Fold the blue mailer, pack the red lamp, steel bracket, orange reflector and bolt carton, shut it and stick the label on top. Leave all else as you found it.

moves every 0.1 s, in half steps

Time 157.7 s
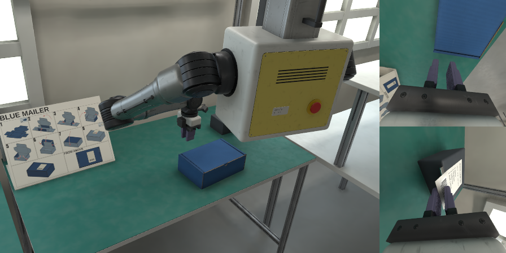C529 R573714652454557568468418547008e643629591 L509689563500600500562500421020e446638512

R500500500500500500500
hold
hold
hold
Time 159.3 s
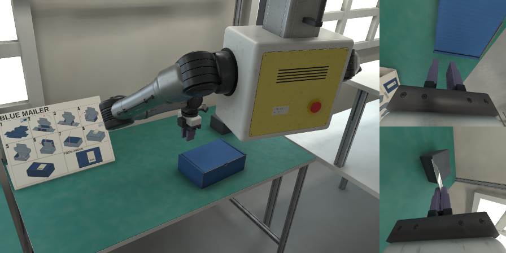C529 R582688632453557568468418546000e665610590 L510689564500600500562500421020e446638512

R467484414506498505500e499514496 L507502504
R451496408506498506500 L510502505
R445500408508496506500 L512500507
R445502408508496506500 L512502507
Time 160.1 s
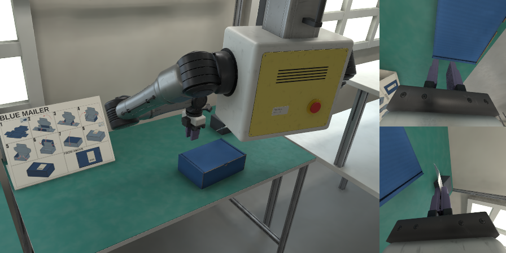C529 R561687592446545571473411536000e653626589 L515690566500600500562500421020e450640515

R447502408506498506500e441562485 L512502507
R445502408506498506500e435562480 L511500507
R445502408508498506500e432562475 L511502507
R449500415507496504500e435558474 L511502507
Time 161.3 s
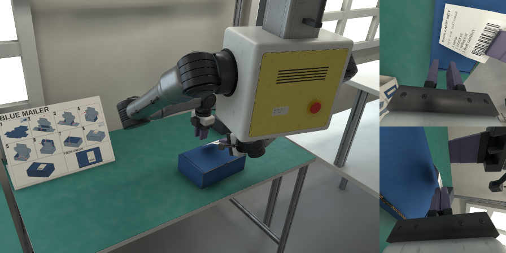C529 R547695568442538572476407529000e635647580 L525693573500600500563500422020e459643522

R505536494e493510490 L539516519
R505530494 L537518518
R508528491500500500500 L538520515
R507526489 L536522514
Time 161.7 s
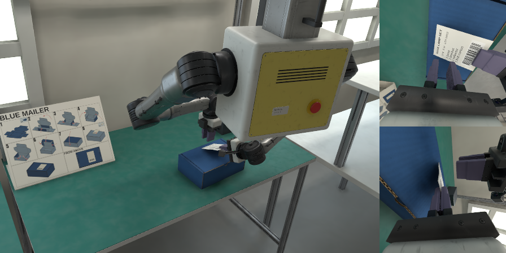C529 R548702567442538572476407529000e634649578 L533697576500600500563500422020e467645527

R507526489 L531528512
R506526492 L526532509
R506524492 L521536506
R505522494 L518540503499500498500
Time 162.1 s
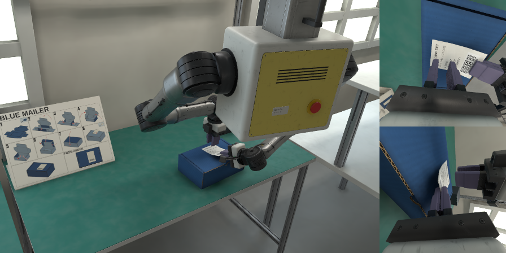C529 R550707565442538572476407529000e634652575 L538704578500600500562500422020e474647528

R503514497 L509542501
L502540501497500497500
L501532502
L500524500
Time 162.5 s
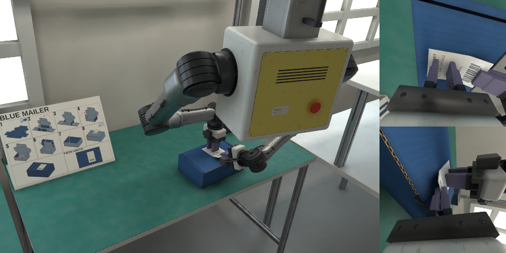C529 R550709565442538572476407529000e634652574 L539711578501600498563497422020e477650527

L499514498
hold
hold
R502498499500500500510 L499510498505500503500
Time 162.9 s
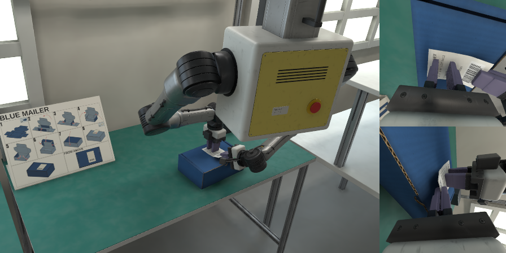C529 R550709565442538572476407530000e634652574 L539711578501600498562498422020e477650527

R502496499500500500514 L499510498509500508500
R501492498 L499510498511500509500
R505490494501500502515e499496504 L499510498511500509500
R518484478e508498500
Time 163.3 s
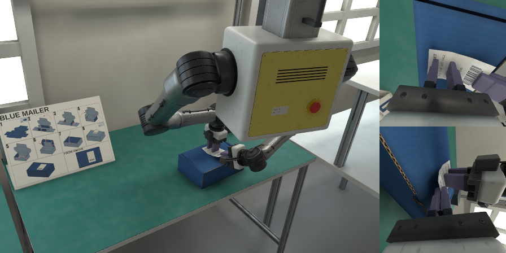C529 R550707565442538572477407530003e634652575 L539711578496600505562506422022e477650527

R536478460500500500518e521502494 L499512498
R554472446498500499500e537500491 L499502498498500501497
R501502498500500500505e498500501 L503502495500500500510
hold
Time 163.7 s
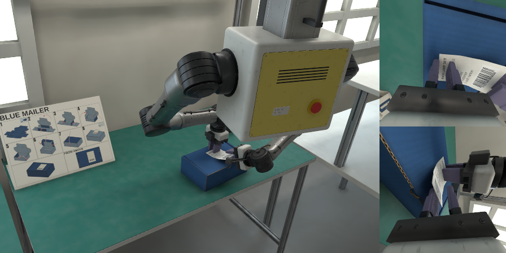C529 R554706562443538573476407529021e637652574 L541711577497600504562505422018e477651527

L495500504500500500505
hold
hold
hold
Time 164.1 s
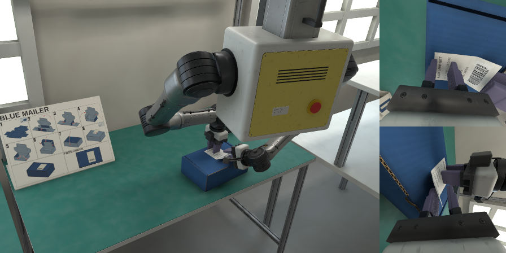C529 R553706563443538573476407529021e636652575 L540711578497600504562505422023e477651527

R498500501
R498500501500500500503 L501500502500500500495
R507498489 L500496500
R520496475 L502490499
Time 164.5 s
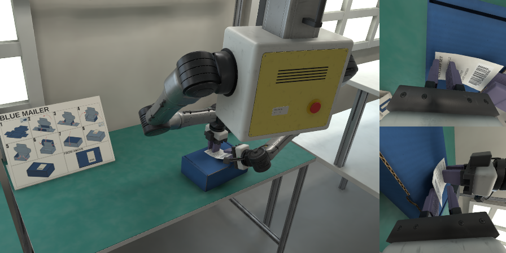C529 R554705561443538573476407529021e636652574 L540711578497600504562506422018e477651527

R531494463498498501500 L504486499498500499500
R534492462 L505486496
R544484466497498497500e530496495 L508486491497500497500
R553474467494500495500e544490495 L512486484497500497500
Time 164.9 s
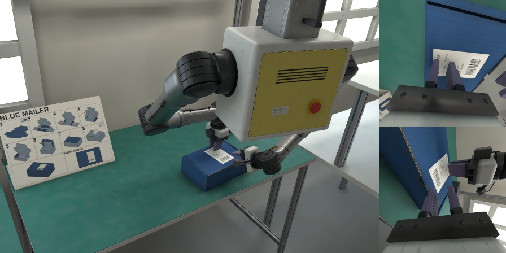C529 R562703553442540571475408531024e642652572 L541708576498600502563503422018e477650527

R563468479492500494500e571484487 L521486473495500497500
R569468492491500492500e583472489 L532490461497500497500
R573466505491500492500e576458502 L539494450
R571466512491500492500e576448504 L541494448
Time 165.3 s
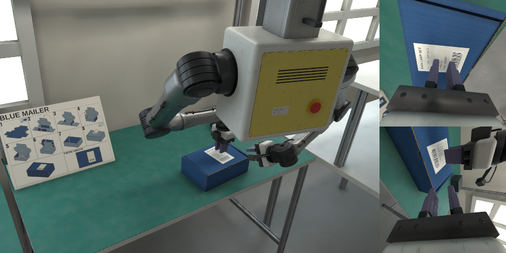C529 R577695552445548569470412537024e657646571 L548706568500600501563501422018e478652526

R552476511493500496500e562458498 L531496459
R525488505e530480497 L517498480
R502498501500500500500e508498498
hold
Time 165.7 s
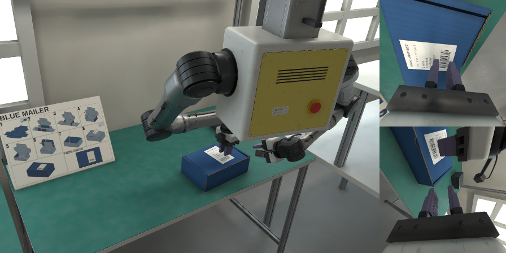C529 R582693553446550567469413539024e666641571 L551705564500600501563501422018e480654524

hold
hold
hold
R501500502 L501500502
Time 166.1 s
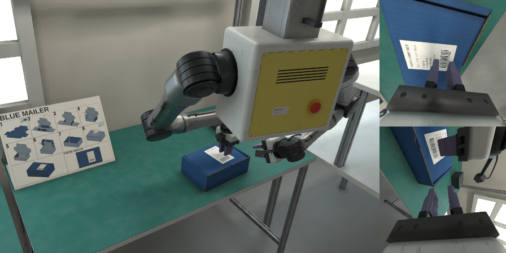C529 R582693553446550567469413539024e666641571 L551705564500600501563501422018e480654524

hold
hold
hold
L500504500
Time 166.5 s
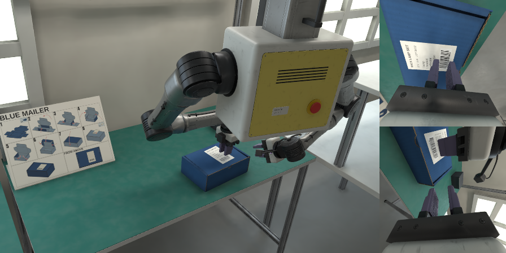C529 R582693553446550567469413539024e666641571 L551705564500600501563501422018e480654524

L500516500498500499500
L500528500
L500530500497502497500
L500528500
